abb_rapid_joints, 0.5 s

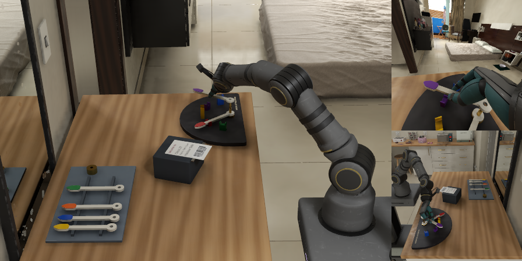R joints 20 36 -37 84 -25 28 113, 411 -494 918, 50 -36 -79, -59 -81 0, 1, tips 13 30 105, 13 49 106, 5 38 52. Torso joints 431. Base. Camera 402 1337 1852, 3 -86 -50, -100 -2 -3
MoveAbsJ [20.5,35.5,-36.9,84.5,-24.9,27.8,113.2], vmax, fine, tool0;
g_MoveTo 1.2;
Set_thumb [12.6,29.9,104.6];
Set_index [13.1,49.4,105.7];
Set_middle [5.4,38.1,52.4];
Set_torso [430.9];
Set_base [0.0,0.0,0.0];

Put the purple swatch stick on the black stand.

MoveAbsJ [17.2,37.4,-40.5,86.7,-27.5,24.4,117.9], vmax, fine, tool0;
g_MoveTo 0.0;
Set_thumb [13.9,42.2,100.7];
Set_index [15.2,37.2,101.5];
Set_middle [5.3,38.1,52.3];
Set_base [0.0,0.2,0.0];
